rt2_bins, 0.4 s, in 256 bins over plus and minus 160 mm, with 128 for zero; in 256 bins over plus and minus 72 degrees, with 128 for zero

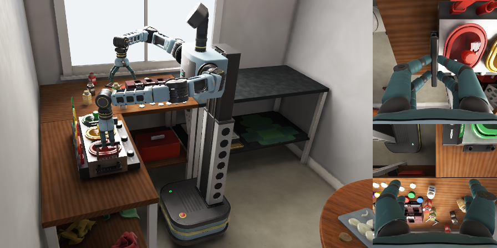R 419 -281 274, -1 0 -100, 100 0 -1, 112, tips 18 -71 128, 19 71 128, -19 71 128, -19 -71 128. L 608 279 200, 0 -2 -100, -1 -100 2, 6, tips 18 10 130, 19 -13 130, -19 -12 131, -19 10 130. Base. Camera 775 1530 1013, -35 -80 -49, -93 37 6

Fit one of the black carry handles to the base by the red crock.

0 128 128 128 128 128 128 0 128 128 128 128 128 128 128 128 128 128 128 128 128 128 108 128 128 129 255 128 128 128 128 128 128 128 128 128 128 128 128 128 128 128
